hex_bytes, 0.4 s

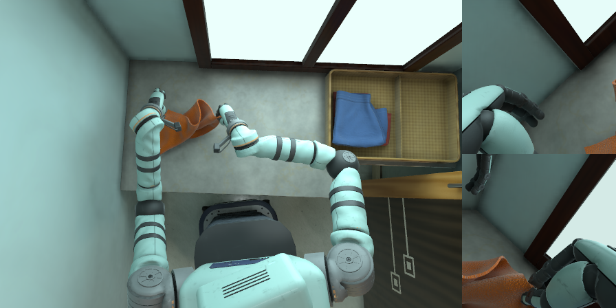R -34 1103 254, -30 94 13, -18 -19 97, 0, tips 13 32 105, 18 41 105, 4 38 105. L -218 1081 280, 0 100 0, 6 0 -100, 51, tips 12 -8 104, 17 -71 105, 4 -71 106. Base. Camera 1989, 0 99 11, 100 0 0

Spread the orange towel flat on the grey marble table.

73C7C153C6D270077AFFF8008008008008008008008008008058007FF8008008005F9800800800800800800800800800800800800
